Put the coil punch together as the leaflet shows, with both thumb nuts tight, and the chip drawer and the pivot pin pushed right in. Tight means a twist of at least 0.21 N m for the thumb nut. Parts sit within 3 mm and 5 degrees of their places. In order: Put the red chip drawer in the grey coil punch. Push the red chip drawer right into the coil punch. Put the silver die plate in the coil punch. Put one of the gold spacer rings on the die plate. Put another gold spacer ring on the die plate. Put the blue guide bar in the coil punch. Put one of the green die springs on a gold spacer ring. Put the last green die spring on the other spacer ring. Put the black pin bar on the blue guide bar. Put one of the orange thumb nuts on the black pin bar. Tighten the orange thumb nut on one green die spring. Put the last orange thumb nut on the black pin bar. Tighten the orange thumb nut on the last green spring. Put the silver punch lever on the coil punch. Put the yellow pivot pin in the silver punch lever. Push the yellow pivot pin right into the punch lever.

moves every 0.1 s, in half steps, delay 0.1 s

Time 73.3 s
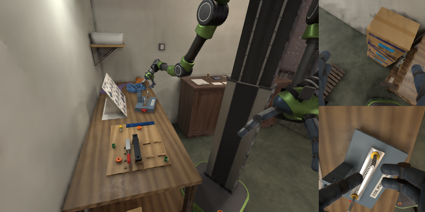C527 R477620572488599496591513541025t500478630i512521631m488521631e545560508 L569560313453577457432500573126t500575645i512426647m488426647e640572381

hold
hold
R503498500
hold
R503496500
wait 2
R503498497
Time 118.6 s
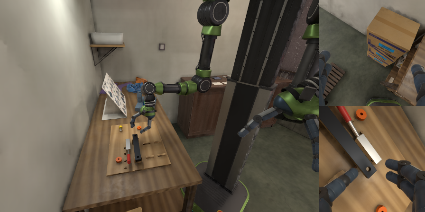C527 R470626422448581475415450517044t500469646i512530646m488530647e566572467 L569560312453577457432500573126t500575645i512426647m488426647e640572382

R501496501576384534500
R503498500576384534500
R503498500576384534500
R504498501576384534500
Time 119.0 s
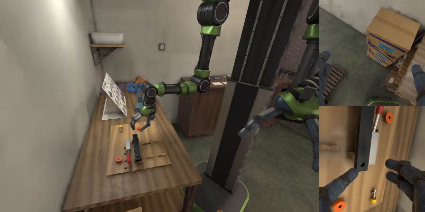C527 R470626421448582475438443446044t500469646i512530646m488530647e565572467 L569560312453577457432500573126t500575645i512426647m488426647e640572382

R503498503574384536500
R503498503576384537500
R501498501576384537500
R503498503576384537500
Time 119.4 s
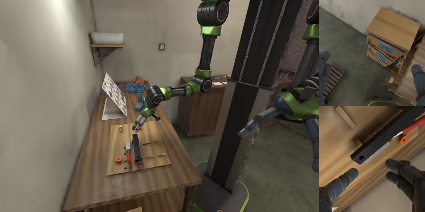C527 R470626422448582475496468405044t500469646i512530646m488530647e570572470 L569560312453577457432500573126t500575645i512426647m488426647e640572382

R501498501576384537500
R503500503574382536500
R503500503574384536500
R504500501571386536500
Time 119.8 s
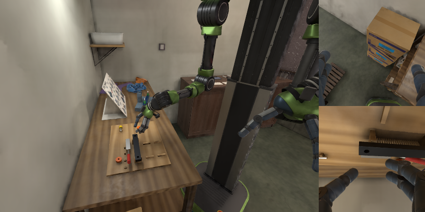C527 R470626422449582475557510418044t500469646i512530646m488530647e577572475 L569560312453577457432500573126t500575645i512426647m488426647e640572382

R504498501567394534500
R504498501559406532500
R503500497546424519500
R500500489531448505500
